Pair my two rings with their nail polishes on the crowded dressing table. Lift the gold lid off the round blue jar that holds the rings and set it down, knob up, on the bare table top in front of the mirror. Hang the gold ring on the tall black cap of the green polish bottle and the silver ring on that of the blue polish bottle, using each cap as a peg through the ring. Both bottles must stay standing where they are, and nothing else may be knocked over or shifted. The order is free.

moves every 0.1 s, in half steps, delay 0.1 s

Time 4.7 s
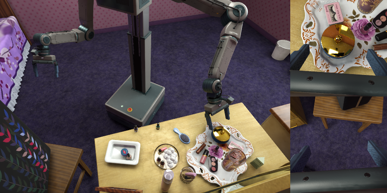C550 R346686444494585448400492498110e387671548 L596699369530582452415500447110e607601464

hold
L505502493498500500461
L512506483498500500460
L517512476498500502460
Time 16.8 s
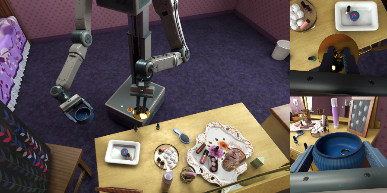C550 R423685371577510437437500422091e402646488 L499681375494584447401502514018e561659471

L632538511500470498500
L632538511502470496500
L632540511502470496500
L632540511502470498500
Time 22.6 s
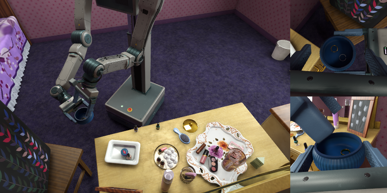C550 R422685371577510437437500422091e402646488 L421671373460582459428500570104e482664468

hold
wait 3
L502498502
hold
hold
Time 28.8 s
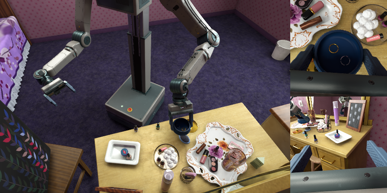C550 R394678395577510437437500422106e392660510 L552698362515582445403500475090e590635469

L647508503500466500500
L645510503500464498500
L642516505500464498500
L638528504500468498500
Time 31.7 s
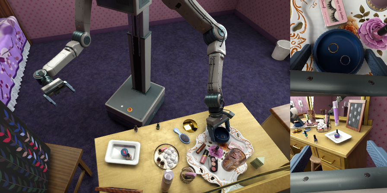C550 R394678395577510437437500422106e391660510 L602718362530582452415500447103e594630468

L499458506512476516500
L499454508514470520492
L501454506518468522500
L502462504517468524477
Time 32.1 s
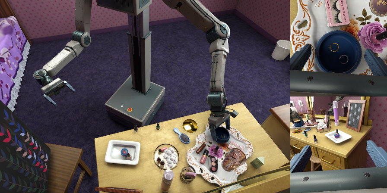C550 R394678395577510437437500422106e391660510 L602712362529588461423497436103e597623464

L502470502517468524500
L502478504517466524461
L502484504517466524500
L502486504517466524485
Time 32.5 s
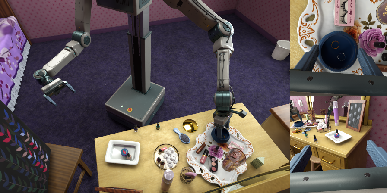C550 R394678395577510437437500422106e391660510 L602708362522594475437494422064e596621459

L502486502517468524500
L502486502518468522485
L504486502518468522500
L502486502518468522491
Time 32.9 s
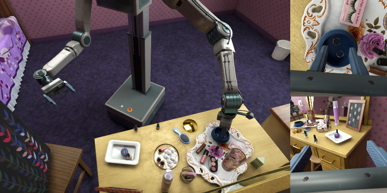C550 R394678395577510437437500422106e391660510 L603706362512599489454495411034e592622454

L502486502516472520500
L500488502512478518500
L500490502507486511500
hold
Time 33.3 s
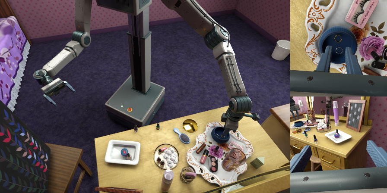C550 R394678395577510437437500422106e391660510 L603705362501600499469499405025e588623449

hold
hold
L500520504500494500500
L502544504502490500500
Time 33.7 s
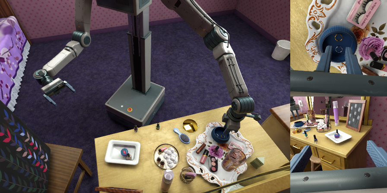C550 R394678395577510437437500422106e391660510 L603704362500600499471499404025e588623448

L500564504
R500498502 L500566502
L498558502
L498544504
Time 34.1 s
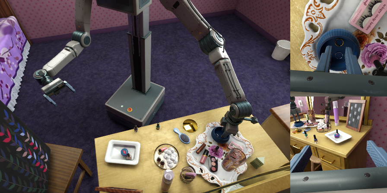C550 R394678395577510437437500422106e391660510 L604715362499600501475500403025e579629444

L498524504
hold
hold
L502496504500500498475
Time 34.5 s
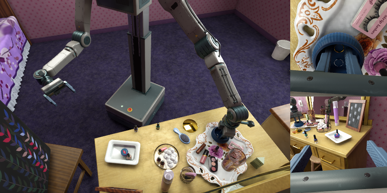C550 R394678395577510437437500422106e391660510 L603720362500600500475500403025e577630442

hold
hold
hold
hold
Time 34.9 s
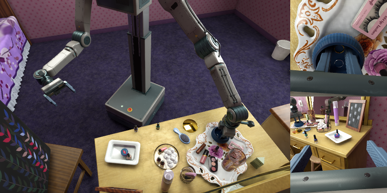C550 R394678395577510437437500422106e391660510 L603720362500600501475501403019e577630442

hold
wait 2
L500470502
L498444502
L494416503498500500500
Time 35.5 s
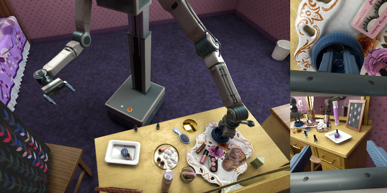C550 R394678395577510437437500422106e391660510 L604717362501600501475501403019e579629444

L483406506496502500500
L465402508492504497500
L441408509487508494500
L416428510481514492500
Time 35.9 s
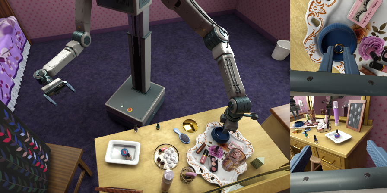C550 R394678395577510437437500422106e391660510 L599701363503600496473497404019e592620452

L396450512475520489500
L382470514469522486500
L373478515467522486500
L371482515467522486500
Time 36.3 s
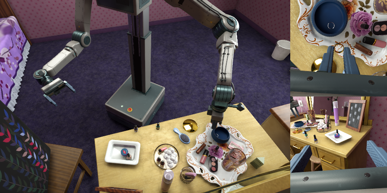C550 R394678395577510437437500422106e391660510 L581695364510597480462485409019e600612458

L369482515469524486500
L369486517481524492500
L369488521496522496500
L368492525514522502500
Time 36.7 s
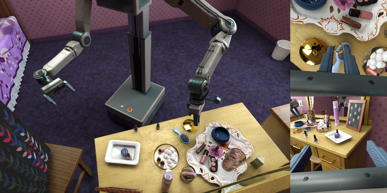C550 R394678395577510437437500422106e391660510 L559693367512594467449477417019e597621462

L366496529528522505500
L366500531533522508500
L366502531535522508500
L371504531535522508500
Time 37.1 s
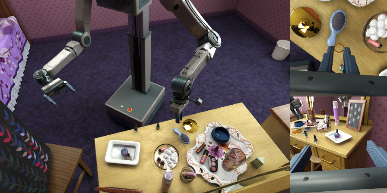C550 R394678395577510437437500422106e391660510 L537693371505598482439489422019e581640459

L380508528534522506500
L402520525528518505500
L427530520520512504500
L458526513
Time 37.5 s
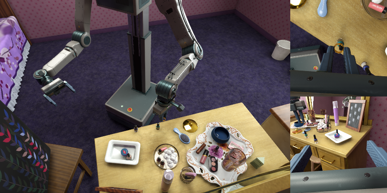C550 R393678395577510437437500422106e392660510 L519697375501600499431499428019e562652456

hold
hold
hold
L500496502
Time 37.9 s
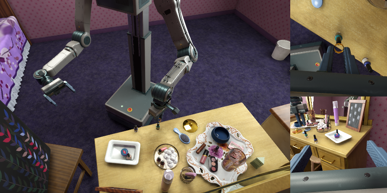C550 R394678395577510437437500422106e392660510 L517699376500600500430500428019e559654456

hold
L498506504
L495526507
L493542509
L493550509
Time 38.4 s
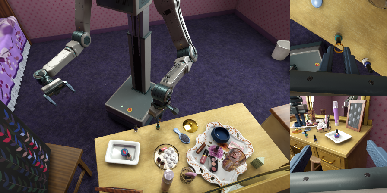C550 R394678395577510437437500422106e392660510 L516701376500600500430500428019e557655457

L495548505
L500544504
L500538502
L500536504
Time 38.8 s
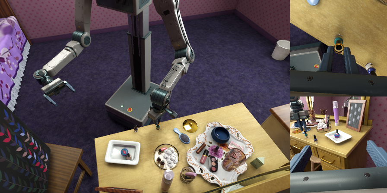C550 R394678395577510437437500422106e392660510 L516710377500600500430500428019e554657459

L500528502500502500514
hold
hold
hold
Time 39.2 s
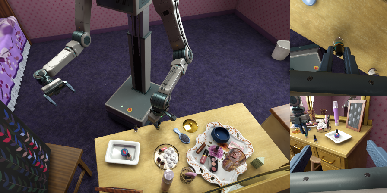C550 R394678395577510437437500422106e392660510 L516714377500600501430500429021e553658459

hold
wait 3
L500466504
L506436503498498500500
L527406497494496499500
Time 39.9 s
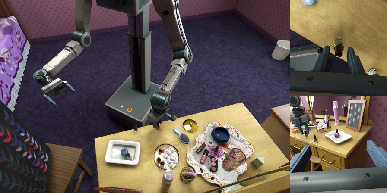C550 R394678395577510437437500422106e392660510 L516712377500600501430500429033e555657459

L554402490488492497497
L578422485480484496500
L595450479472478495500
L607476476466474496500
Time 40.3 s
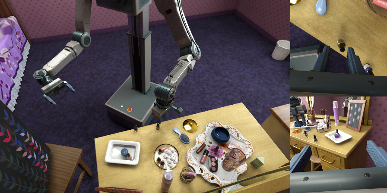C550 R394678395577510437437500422106e392660510 L525698375502600493434496425033e570648459

L616486475464472496500
L620490474464472496495
L622492474464472496500
L622498476474472497500
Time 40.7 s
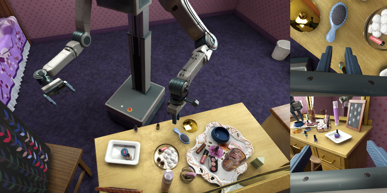C550 R394678395577510437437500422106e391660510 L544696370507596474447481417024e589633463

L621502480486472500500
L621508482503472506500
L622514486517472510500
L620518488526472515500
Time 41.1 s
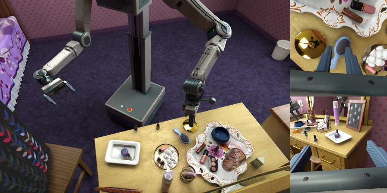C550 R394678395577510437437500422106e391660510 L565697366511594469461475411024e597620462

L620522492532472516500
L616522491532472516500
L612526493530472516500
L597528493527476513500
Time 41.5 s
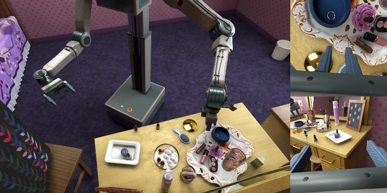C550 R394678395577510437437500422106e391660510 L585702364505599488478489403024e594621456

L579530495521482511500
L548522500
hold
L506500503
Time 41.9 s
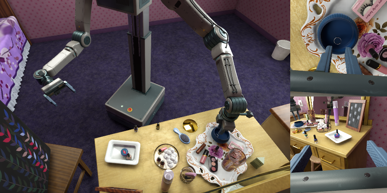C550 R394678395577510437437500422106e391660510 L598707363500600500489500401024e587625449

hold
hold
hold
L500518504500498500500
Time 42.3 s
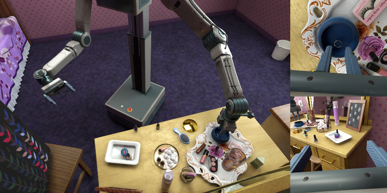C550 R394678395577510437437500422106e391660510 L598707363500600500488500401024e587625449

L499538506
L499554508
L499554506
L500546504
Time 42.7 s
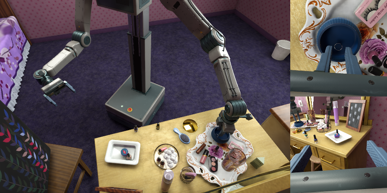C550 R394678395577510437437500422106e391660510 L598713363500600500489500401024e583629448

L500536502
L498522502
hold
hold
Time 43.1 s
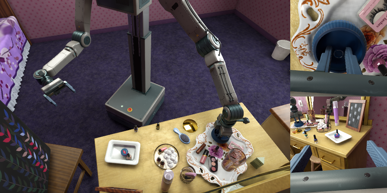C550 R394678395577510437437500422106e391660510 L598720363500600500489500401024e579632446

L500496504500500500476
hold
hold
hold
hold
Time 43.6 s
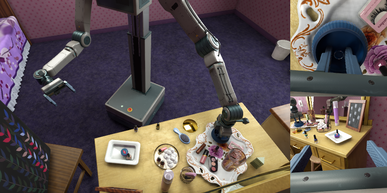C550 R394678395577510437437500422106e391660510 L598720363500600500489500401019e579632446

hold
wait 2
L500470502
L498444502
L494416501498502500500
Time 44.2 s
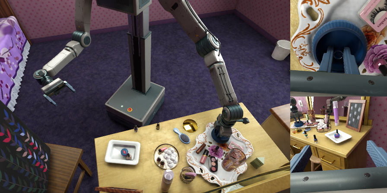C550 R394678395577510437437500422106e391660510 L598717363500600500489500401019e581630447

L481406504496504500500
L459404505494508497500
L435410504491512495500
L409432505485518492500
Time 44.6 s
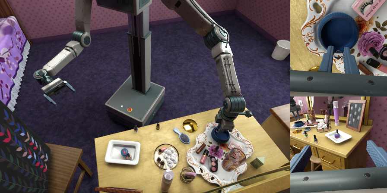C550 R394678395577510437437500422106e391660510 L593702363502600497485497401019e592621453

L393454504479524491500
L379472504475530491500
L373480503473532489500
L371484503473532489500
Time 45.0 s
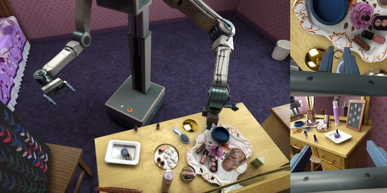C550 R394678395577510437437500422106e391660510 L574696363506598483470486406019e596619457

L369484503473530489500
L369484501473530489500
L369486501475530489500
L369488505487530492500
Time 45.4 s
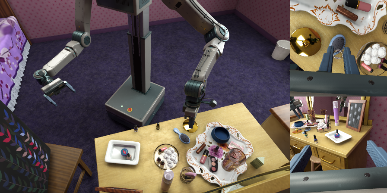C550 R394678395577510437437500422106e391660510 L552694363509594467452475416019e590630461

L366490508498530496500
L366494512512530497500
L365498514522530499500
L365498514526532499500
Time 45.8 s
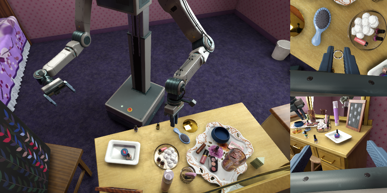C550 R394678395577510437437500422106e392660510 L530693365505595469438479425019e574646460

L365498514528532499500
L365498516528530499500
L367500517528530499500
L371504517528530499500
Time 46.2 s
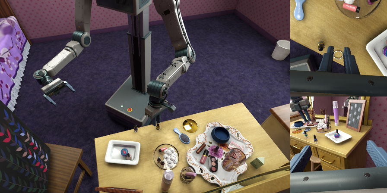C550 R394678395577510437437500422106e392660510 L507694367501599485425491435019e549657454

L379508516528528499500
L402520515522524501500
L426528511516516500500
L459524509
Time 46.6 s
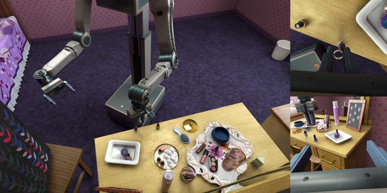C550 R393678395577510437437500422106e392660510 L490697369500600499416499446019e529660450

L481512506
L496502504500502500500
hold
hold
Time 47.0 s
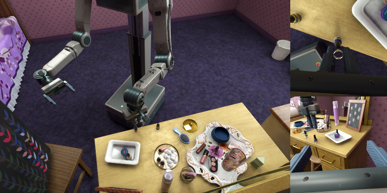C550 R394678395577510437437500422106e392660510 L487699369500600500415500447019e526661450

hold
L497516506
L497536510
L497550512
L499550508
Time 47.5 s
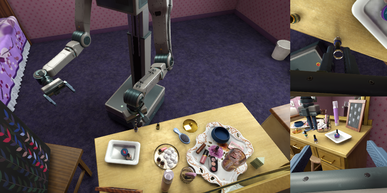C550 R394678395577510437437500422106e392660510 L487703370500600500415500447019e525662451

L500544504
L500540502
L498536502
L500532502500500500514
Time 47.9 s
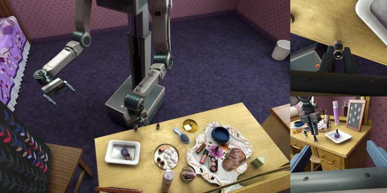C550 R394678395577510437437500422106e392660510 L487711370500600500415500447019e524663453

L500522502
hold
hold
hold
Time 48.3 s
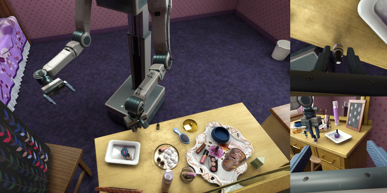C550 R394678395577510437437500422106e392660510 L487715370500600500415500447033e523663453

hold
L500472502
L500446504498500500500
L501416508490500503500
L502406516481500504510
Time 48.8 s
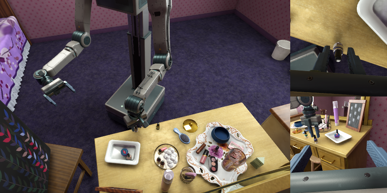C550 R394678395577510437437500422106e392660510 L487710370500600500415500447033e525663453

L505404525473500507500
L506412531467500506537
L508424531465500508500
L507436529463500508540
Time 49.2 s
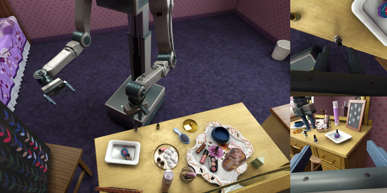C550 R394678395577510437437500422106e392660510 L487695374497599484415489448036e534664460

L505444527463498510540
L505446527463500508540
L503452527467500508523
L503458523473500505500
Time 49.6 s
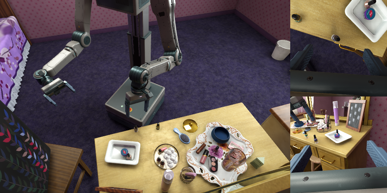C550 R394678395577510437437500422106e392660510 L488685378492593463416474452110e543666469

L502472514483500504500
hold
L500494502
hold
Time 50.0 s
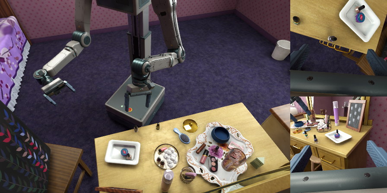C550 R394678395577510437437500422106e392660510 L489681380490588454417467455110e546666472

hold
hold
hold
hold
